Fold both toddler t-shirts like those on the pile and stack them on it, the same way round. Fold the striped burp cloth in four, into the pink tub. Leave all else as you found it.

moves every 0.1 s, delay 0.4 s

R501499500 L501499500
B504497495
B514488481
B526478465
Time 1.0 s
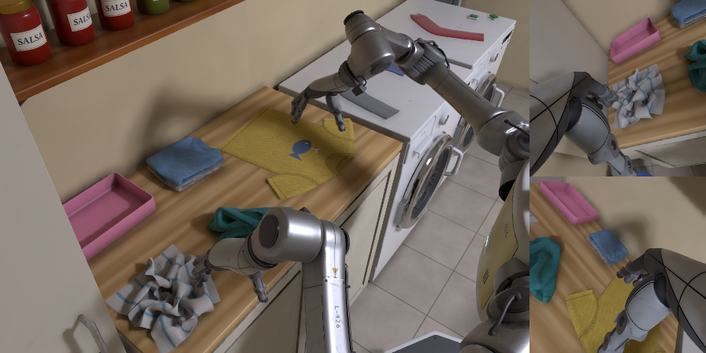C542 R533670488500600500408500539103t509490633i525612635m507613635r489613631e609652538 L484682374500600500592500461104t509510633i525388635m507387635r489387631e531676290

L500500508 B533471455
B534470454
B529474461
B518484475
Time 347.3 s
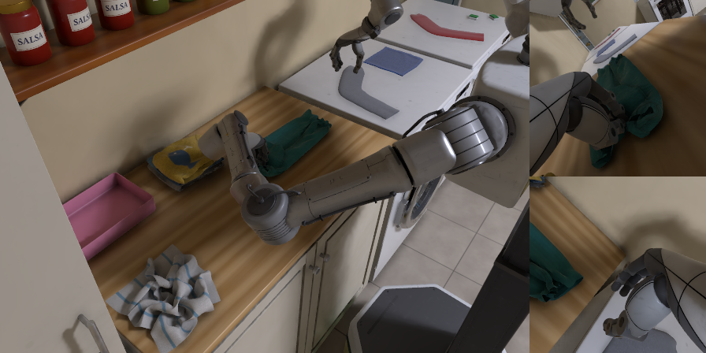C542 R566685589505600498413505548044t514521634i525581635m507581635r489582632e660590594 L493726515517596522440527425000t520446628i525439634m506443631r489441631e503672409

Lt501481490r500502500
Lt501481489
Lt501480489i500525489m500503499
Lt502480488r500501500
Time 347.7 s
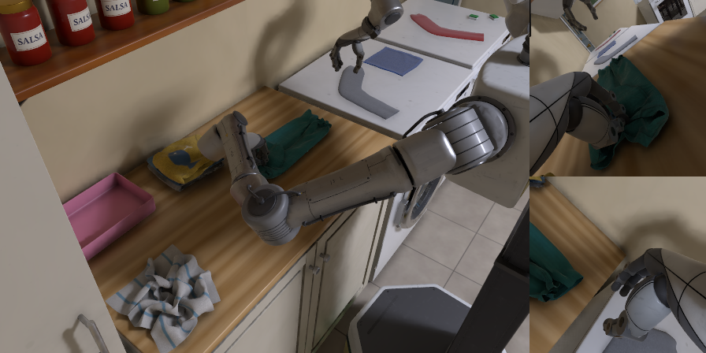C542 R566685589505600498413505548044t514521634i525581635m507581635r489582632e660590594 L493726515517596522440528425000t520444627i527440635m506447631r489443631e503672409

Lt502480489i500526489
Lt502480488m499503498r500502500
Lt502480488
L501503499t502479488
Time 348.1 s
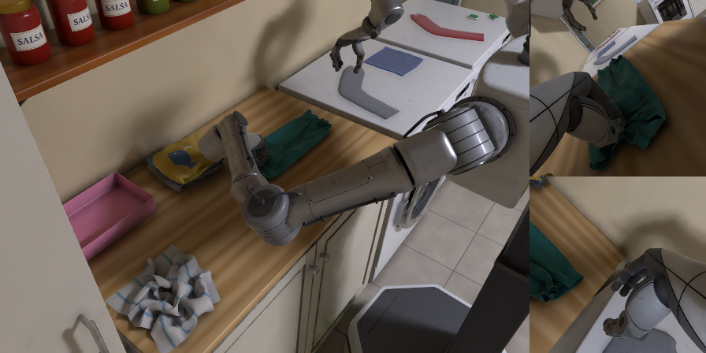C542 R566685589505600498413505548044t514521634i525581635m507581635r489582632e660590594 L493726515517596522440528425000t520444628i521437636m506447631r489444631e503672409

Lt502479488i497526488m500503499
L501502500t502479488
L502499500499500501500t502479488e498496503
L502495500498500501500t502479487
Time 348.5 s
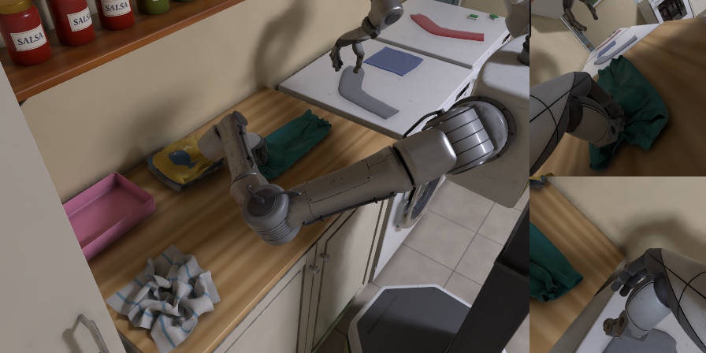C542 R566685589505600498413505548044t514521634i525581635m507581635r489582632e660590594 L493726515517596522440528425000t520444628i524438636m506448631r489446632e503672409

L502492500t502479487m500502499r500501500
L502491500499500501500t502479487
L502490500t502479487
L501490500499500501500t502479487
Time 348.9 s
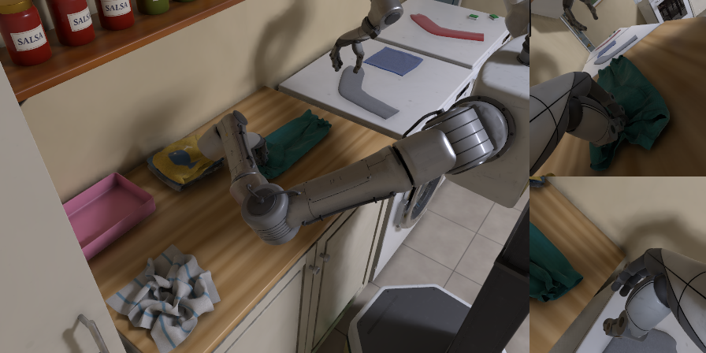C542 R566685589505600498413506548044t514521634i525581635m507581635r489582632e660590594 L493726515517596522440527425000t520443629i525438636m506450631r489446632e503671409

L501490501499500502500t502479487
L502491501t502479487
L502491500499500501500t502479487
L502492500t502479487
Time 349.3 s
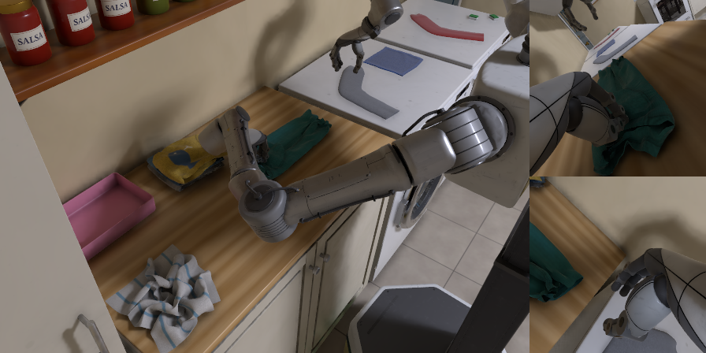C542 R566685589505600498413505548044t514521634i525581635m507581635r489582632e660590594 L494723515516597520440525424000t520443629i526438636m506450631r489447632e502669408

Lt502479487
Lt504481489i495525490r500497500
Lt502489493i496520492m500499501
Lt501496497i497515495m500497502r500498500
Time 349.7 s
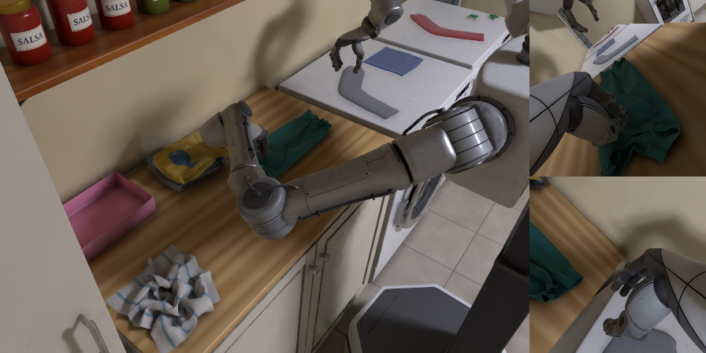C542 R566685589505600498413506548044t514521634i525581635m507581635r489582632e660590594 L494719516514597518439523424000t520443629i526438636m506450631r489447632e501667408

Lt499504500i499510497m501495503
R499500494497501501500 Lt498511503i499504500m501494504
R496501484492503503500 Lm501494503
R493502473486505504500 Li499502499
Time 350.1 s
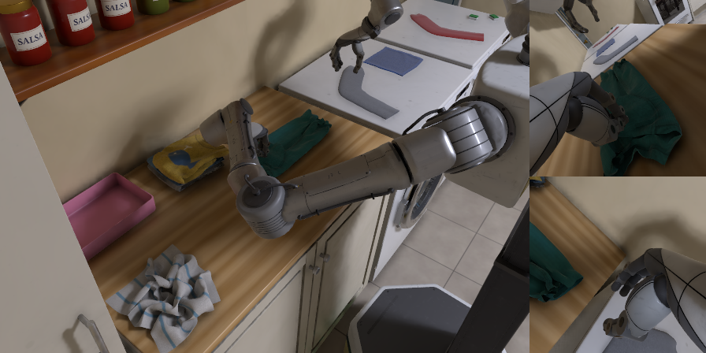C542 R566685589505600498413505548044t514521634i525581635m507581635r489582632e660590594 L494718516514597518439523424000t520444629i526438637m506450631r489445631e500666408

R489502461480508506500 Li500502499
R485500451473512507500e491514504 Lt502491496i499506497m499502498
R482495443467515508500e492516505 Lt505477489i497514493m499507496
R479489438460519507500e491522506 Lt498508502i500500501m500501501
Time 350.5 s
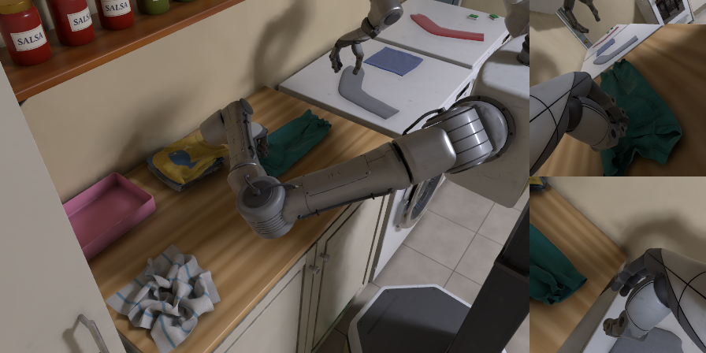C542 R565685586503600492413507550044t514521634i525581635m507581635r489582632e660591594 L494718516514597518439523424000t518452631i526441637m507445634r489445632e500666408

R476481436454523506500e491527507 Lt498509503m500500502
R474472440448527505500e494532508 Lt498508503
R472464448443530502500e495535508
R471459461438533498500
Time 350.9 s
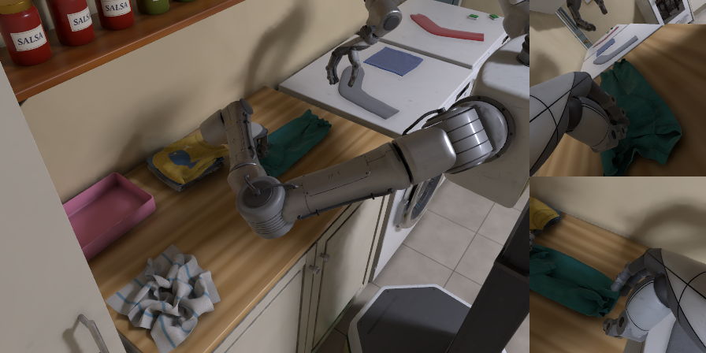C542 R558685564490589456421520559044t514521634i525581635m507581635r489582632e657596596 L494718516514597518439523424000t519451630i525444635m506445633r489445632e500666408

R470459477434536495500 Lt500499500i500499500
R470463494431538491500
R473472511429539487500 Lt500498500
R477485526428539484500
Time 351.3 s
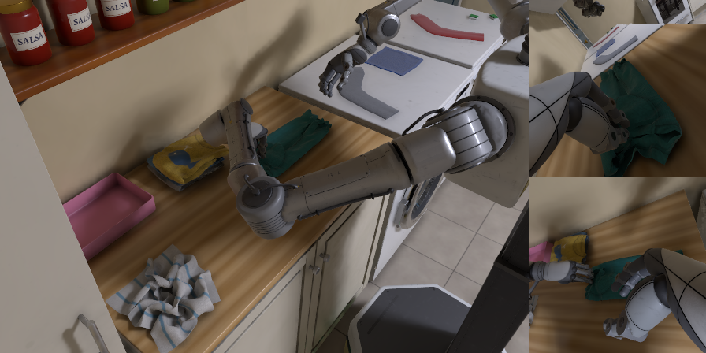C542 R546672537461538417443561555044t514521634i525581635m507581635r489582632e654606598 L494718516514597518439523424000t517460633i525445636m506445635r489445632e500666408

R482498536428539482500e502549500 Lt500497501i501498500
R489510541429539480500e504543499
R497521540433538479500e505538498 Lt501496500
R502497496506497502500e499499500 Lt501491497i499502499m500502499
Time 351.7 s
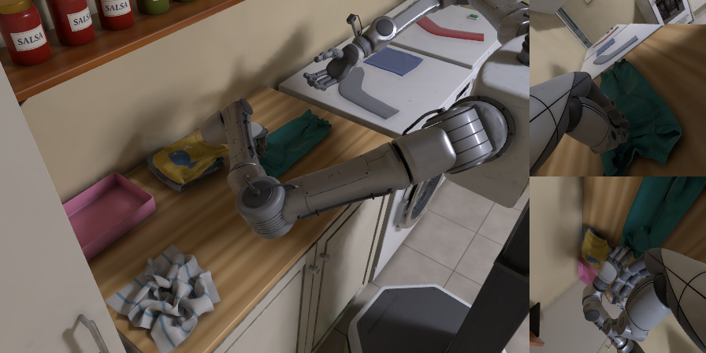C542 R531654535419474448472596495044t514520634i525581635m507581635r489582632e653621600 L494718516514597518439523424000t517460634i524447635m506445635r489445632e500666408

Re497485501 Lt503477491i497509495m500506497
Lt504465482i496517491m500510495
Lt505463480i496519489m499510495
R501499500 Lt507466480i496519489m499508496
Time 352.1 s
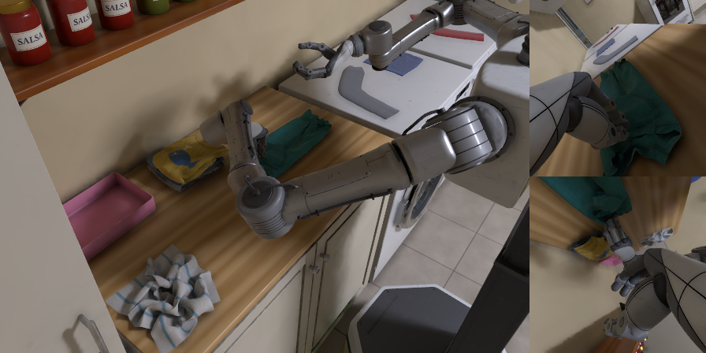C542 R524658554404490527472558423044t514520634i525581635m507581635r489582632e654638600 L494718516514597518439523424000t517459635i525448635m506445635r489445632e500666408

Lt506471482i497519490m499507496
R500499500499501500500 Lt504481489i497516493m500501500
R498499503494503498500 Lt502491494i498511495m500498501
R495499508488507496500 Lt500499498i499506498m501495502
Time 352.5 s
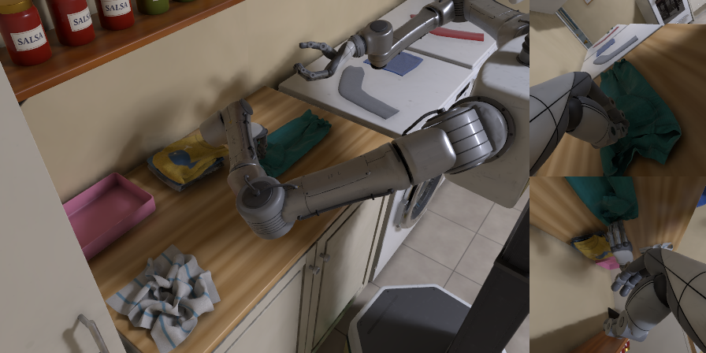C542 R524654548403476506477575438044t514520634i525581635m507581635r489582632e653634600 L494718516514597518439523424000t518453633i524445636m506449633r489445632e500666408

R492501513481511494500 Lt499508502i497499501m501494503
R490505516474515492500e493515498
R490511518468518489500e491518497 Lt499506501
R493519517463521485500e489518496
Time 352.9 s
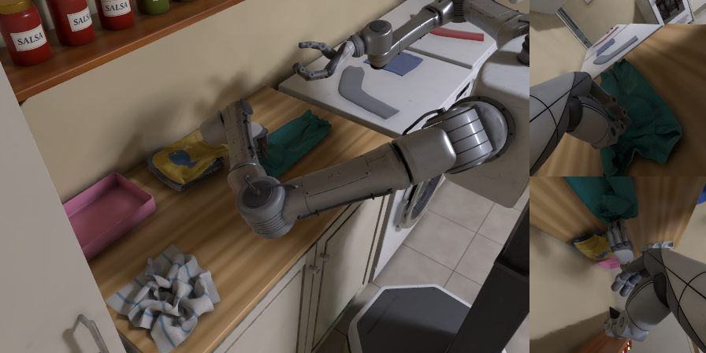C542 R524654549403477509477573436044t514520634i525581635m507581635r489582632e653634600 L494718516514597518439523424000t519449630i529445635m505453632r489445632e500666408

R496526513460522482500e488520495
R501533506458522479500e487521494 Lm500496502
R507538496458521476500e488520494 Li500502499
R513540486459520474500e487520493 Lt502490497i498507497m500502499
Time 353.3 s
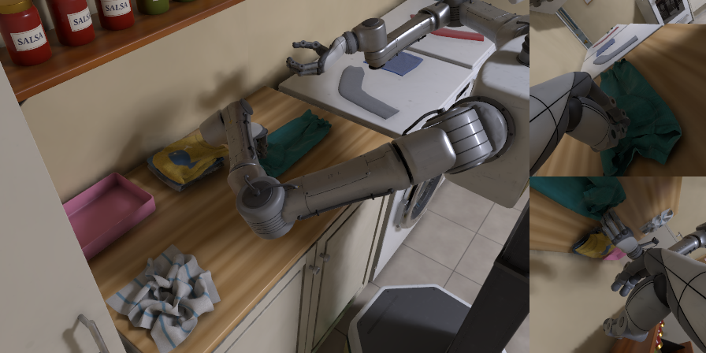C542 R519658557406497534469550419044t514520634i525581635m507581635r489582632e650638599 L494718516514597518439523424000t518453631i526443637m506451633r489445632e500666408

R519537478462518473500e488519493 Lt505476490i496515493m500507496
R522532471465515473500e489517493 Lt506469484i495518490m499510494
R524526468469511475500e490515493 Lt498512503i500497501m500498501
R524519468474508477500e492513494 Lt498511503
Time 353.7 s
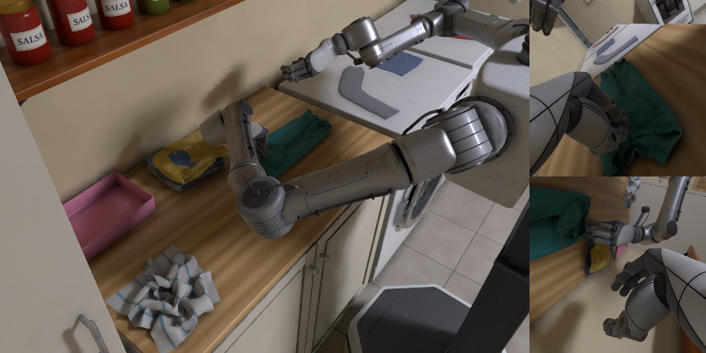C542 R520674560428551547451510413044t514520634i525581635m507581635r489582632e646647597 L494718516514597518439523424000t518457631i526445636m506446635r489445632e500666408

R522513472480506481500e494511495 Lt498510503
R517507478485504485500e494507496 Lt499505501
R511503486491502491500e495504497 Lt500502501i500501500
R505501493496501496500 Li499501500
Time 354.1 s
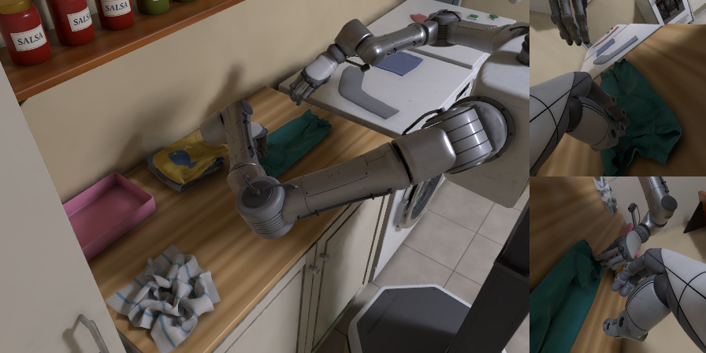C542 R530690548465591521432491427044t514520634i525581635m507581635r489582632e642654594 L494718516514597518439523424000t519451630i526444636m505451632r489445632e500666408

R502499498499500499500
Lt500499500i499501499
Lt500498500
hold
